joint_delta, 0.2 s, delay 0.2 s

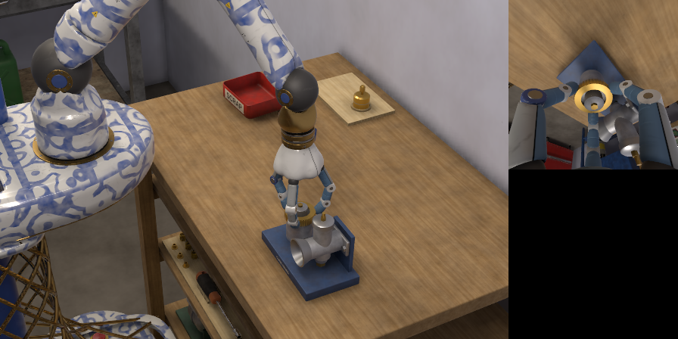R joints 21 37 -29 107 23 38 10, 387 -336 90, 1 -9 -100, 29 -95 9, 52, tips 0 -33 145, 29 18 146, -30 18 146. Torso joints 569. Base. Camera -232 -1397 1094, 36 72 -60, 90 -45 0

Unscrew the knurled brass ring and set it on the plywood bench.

R619483641479383514082485t500515496i483486493m520489492 B500500500
